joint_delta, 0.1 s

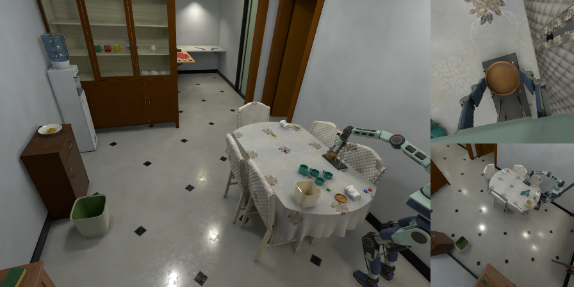R joints 12 78 40 38 -45 62 25, 780 -6 842, 20 -3 -98, -18 -98 -1, 87. Torso joints 366. Base. Camera -237 1845 2031, 73 -41 -55, -45 -89 6

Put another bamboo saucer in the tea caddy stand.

R502498499507499497502515 B500500500
